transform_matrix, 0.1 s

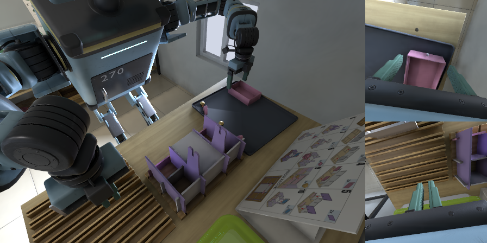R 533 -269 948, 0 0 -100, 0 100 0, 12. L 365 417 810, 0 0 -100, 11 99 0, 96. Base. Camera 746 -237 1322, -53 43 -73, 66 75 -4
right matrix: -1.000 -0.003 0.004 0.533 -0.003 1.000 0.000 -0.269 -0.004 0.000 -1.000 0.948; gripper: 0.012
left matrix: -0.994 0.105 -0.001 0.365 0.105 0.994 0.000 0.417 0.001 0.000 -1.000 0.810; gripper: 0.096
base: 0.000 0.000 0.000

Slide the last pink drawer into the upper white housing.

left matrix: -0.994 0.105 0.001 0.365 0.105 0.994 0.000 0.417 -0.001 0.000 -1.000 0.789
